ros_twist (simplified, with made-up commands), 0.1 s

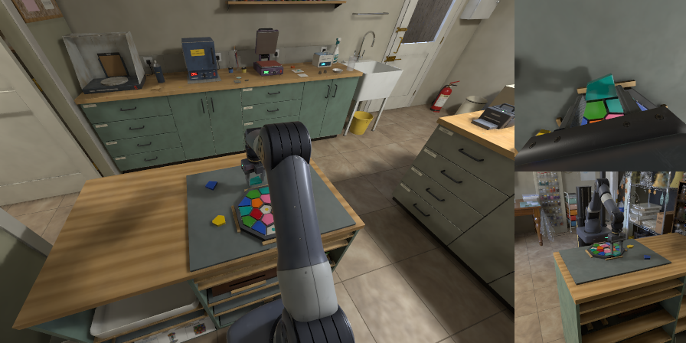R 629 -48 918, 0 0 -100, 13 -99 0, 58. Base. Camera 22 129 1532, 71 -22 -66, -29 -96 0

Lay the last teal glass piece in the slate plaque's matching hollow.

twist: {linear: {x: -0.231, y: 0.003, z: 0.036}, angular: {x: 0.00, y: 0.00, z: 0.00}}
gripper: {position: 0.055}
cmd_vel: {linear: {x: 0.000, y: 0.000}, angular: {z: 0.00}}
